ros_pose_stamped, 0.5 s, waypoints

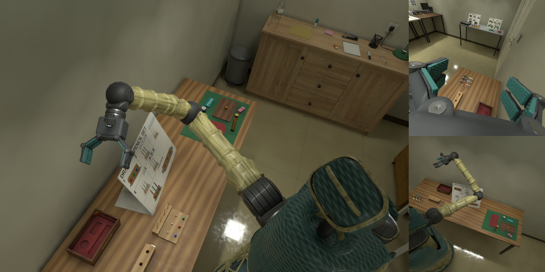R 554 -484 563, 53 71 -46, 75 -64 -13, 112. Base. Camera 650 63 1315, -43 -51 -74, -84 53 13
pose: {position: {x: 0.5536, y: -0.4839, z: 0.5631}, orientation: {x: -0.789, y: -0.327, z: -0.446, w: 0.268}}
gripper: {position: 0.1119}
base: {forward: 0.0000, left: 0.0000, turn_left: 0.000}

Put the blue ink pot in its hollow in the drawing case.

pose: {position: {x: 0.5526, y: -0.4860, z: 0.5635}, orientation: {x: -0.789, y: -0.326, z: -0.446, w: 0.268}}
base: {forward: 0.0002, left: 0.0000, turn_left: -0.314}
